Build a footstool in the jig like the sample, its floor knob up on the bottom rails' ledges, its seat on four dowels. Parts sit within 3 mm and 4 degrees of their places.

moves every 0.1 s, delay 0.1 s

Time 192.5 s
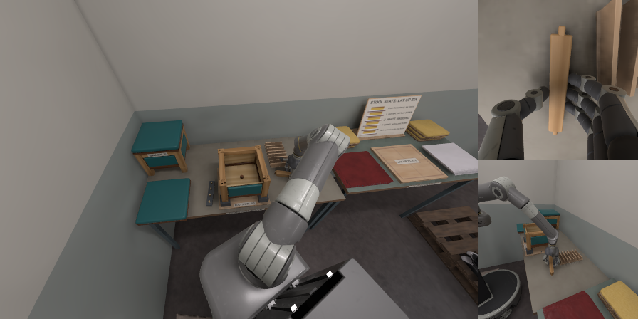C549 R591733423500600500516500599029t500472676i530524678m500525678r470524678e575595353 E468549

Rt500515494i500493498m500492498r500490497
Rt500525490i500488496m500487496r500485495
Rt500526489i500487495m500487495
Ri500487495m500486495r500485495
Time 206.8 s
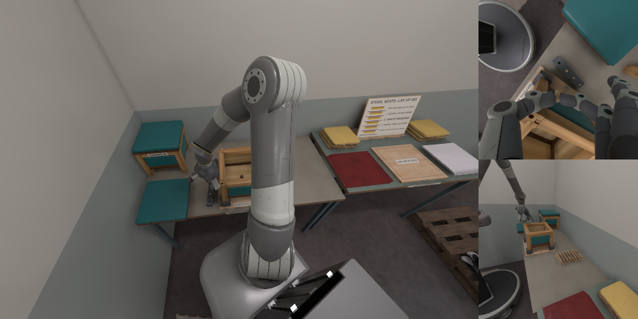C549 R466679371496600506431493572003t500485657i530596676m500511659r470596675e522534325 E469549

R531491499499497500500e506489478
R518508500e504500500
R508510501e502503506
hold
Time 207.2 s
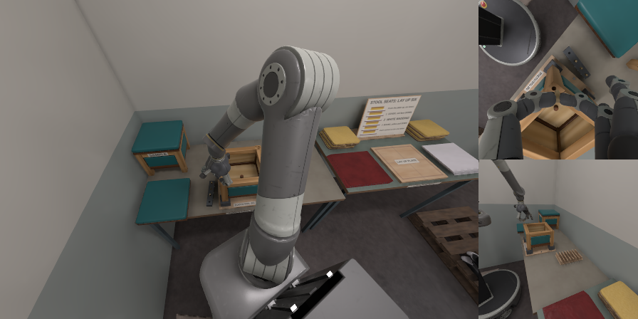C549 R478676371496600505429493570003t500485657i530595676m500511659r470595676e524532320 E469549

hold
hold
R501505500
R502510498
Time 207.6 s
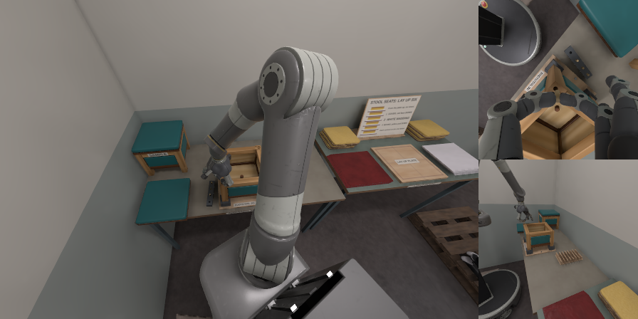C549 R478676371496600505429494570003t500485657i530595676m500511659r470595676e524532321 E468549

R501509498
R500505500
R501503501
R501502501
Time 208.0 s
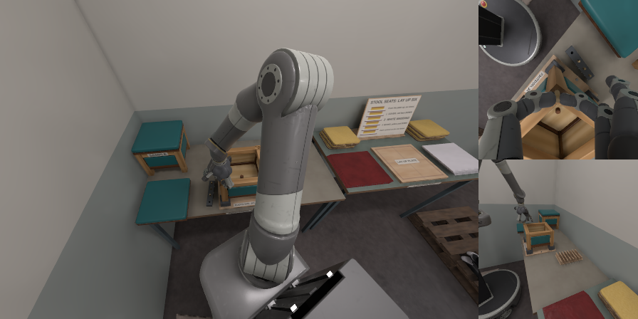C549 R478680370496600505429494570003t500485657i530595676m500511659r470595676e524533323 E468549

R501503500
R500504500
R500504500
R500504500
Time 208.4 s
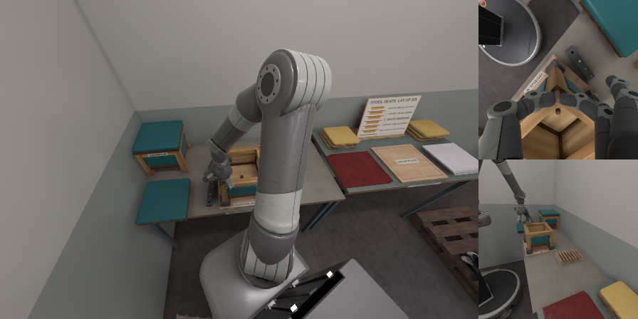C549 R479681370496600505429494570003t500485657i530595676m500511659r470595676e523534324 E468549

R500503500
hold
hold
hold
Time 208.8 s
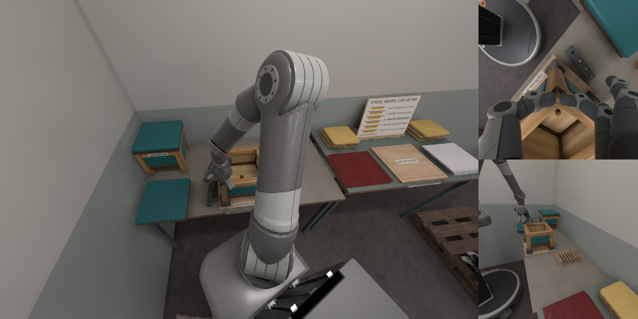C549 R479682370496600505429494570003t500485657i530595676m500511659r470595676e523534325 E468549

Rt500508495m500486492
R500499500t500500499m500499500
Rt500498500m500501500
Rt500497500m500502500
Rt500496500m500503499
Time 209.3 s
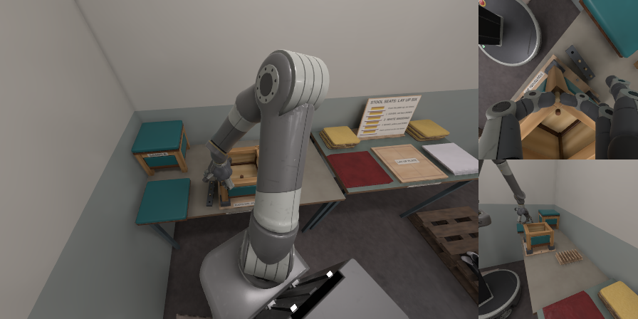C549 R479682370496600505429494570008t500482657i530595676m500513660r470595676e523534324 E468549

R500498500t500494501i500509496m500507500r500509496
R500492499t500494501i500517491m500507500r500517491
R499486500t500497501i500517491r500519489
R495480503i500516489r500515490
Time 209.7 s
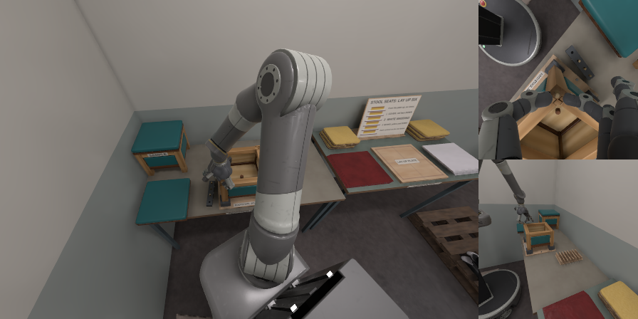C549 R478679370496600505429493570020t500477658i530609669m500520660r470609669e524533322 E468549

R488479507500501500500i500514489r500512491
R474493514499502500500i500511491r500510491
R460510520499503500500i500508494r500508493
R459527522499503500500
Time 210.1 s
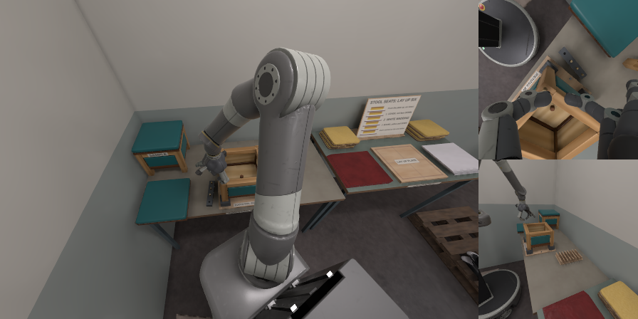C549 R467676376496600505431494572021t500477658i530623658m500521660r470622659e520535327 E468549

R465537518500502500500
R475546512501502500500
R484551508e477532535
R491555505e479532531
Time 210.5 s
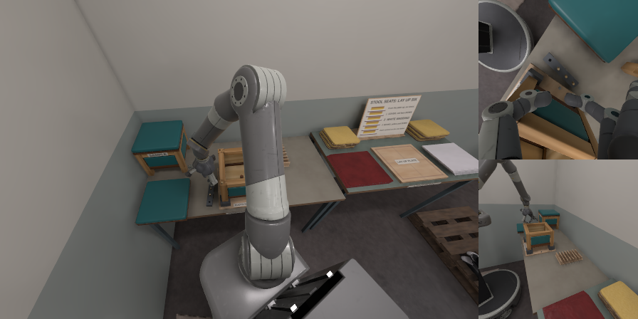C549 R456695382497600504433495574021t500477658i530625657m500521660r470624657e509549344 E468549

R497555502501500501500
R499553500
R500550500
R501540500
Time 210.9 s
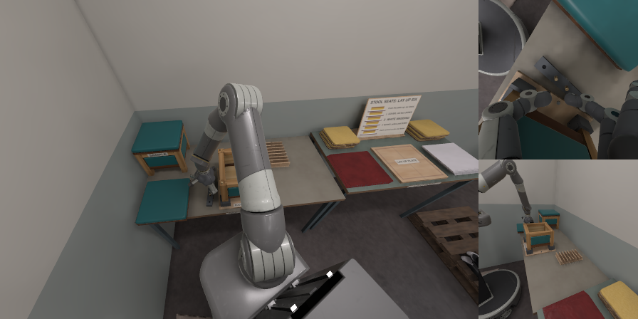C549 R455721383497600504433495574021t500477658i530625657m500521660r470624657e499564355 E468549

R502528500
R501513500
hold
hold
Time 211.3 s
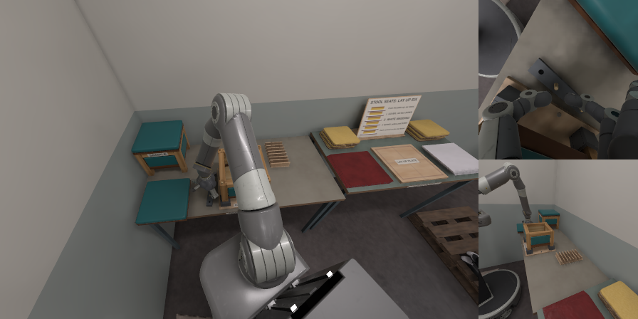C549 R455726383496600504433494574021t500477658i530625657m500521660r470624657e495569357 E468549

hold
hold
R500509500
R500517500
R500519500
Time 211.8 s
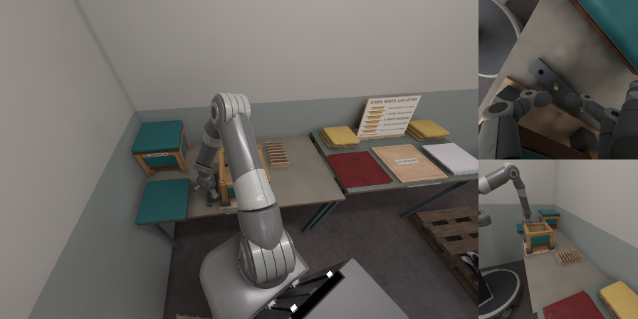C549 R455730383496600504433494574021t500477658i530625657m500521660r470624657e493571358 E468549

R500517500
R500514500
R500511500
hold
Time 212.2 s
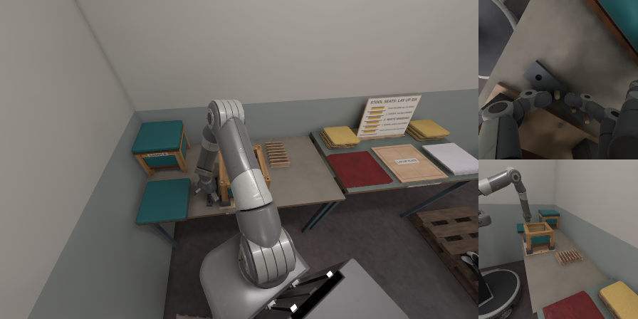C549 R455736383496600504433494574021t500477658i530625657m500521660r470624657e490576360 E468549

R501501500
hold
Rt500500501
Rt500504501m500496501
hold
Rt500504500m500495500
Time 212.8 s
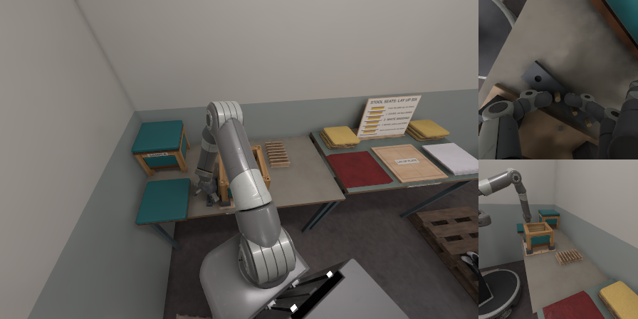C549 R455737383496600504433494574015t500480658i530625657m500518660r470624657e489576360 E468549

Rt500504500m500494499
Rm500494499
Rt500503501m500495500
Rt500499500m500499500
